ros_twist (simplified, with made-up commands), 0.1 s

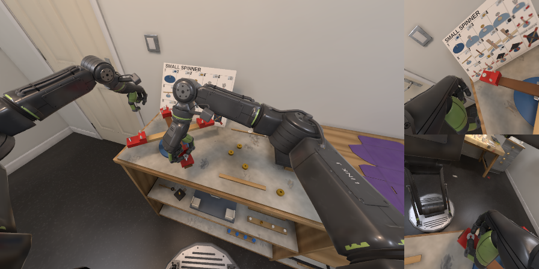R 389 79 134, 6 -27 -96, -65 72 -25, 4, tips 18 32 107, 18 59 108, 7 43 68, -10 41 61, -21 40 55. L 617 309 180, 0 0 -100, -99 15 0, 15, tips 17 -25 107, 17 -68 108, 6 -43 74, -10 -40 66, -21 -39 59. Base. Head 3 44. Camera 106 7 515, 72 4 -69, 5 -100 0

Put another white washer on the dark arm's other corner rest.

right_twist: {linear: {x: 0.003, y: -0.001, z: -0.019}, angular: {x: 0.00, y: 0.00, z: 0.00}}
right_gripper: {position: 0.001}
right_thumb: {thumb_x: 0.000, thumb_y: 0.000, thumb_z: 0.000}
right_index: {index_x: 0.000, index_y: 0.000, index_z: 0.000}
right_middle: {middle_x: 0.000, middle_y: 0.000, middle_z: 0.000}
right_ring: {ring_x: 0.000, ring_y: 0.000, ring_z: 0.000}
right_little: {little_x: 0.000, little_y: 0.000, little_z: 0.000}
left_twist: {linear: {x: 0.000, y: 0.000, z: 0.000}, angular: {x: 0.00, y: 0.00, z: 0.00}}
left_gripper: {position: 0.015}
left_thumb: {thumb_x: 0.000, thumb_y: 0.000, thumb_z: 0.000}
left_index: {index_x: 0.000, index_y: 0.000, index_z: 0.000}
left_middle: {middle_x: 0.000, middle_y: 0.000, middle_z: 0.000}
left_ring: {ring_x: 0.000, ring_y: 0.000, ring_z: 0.000}
left_little: {little_x: 0.000, little_y: 0.000, little_z: 0.000}
cmd_vel: {linear: {x: 0.000, y: 0.000}, angular: {z: 0.00}}
head: {pan: 0.00, tilt: 0.00}
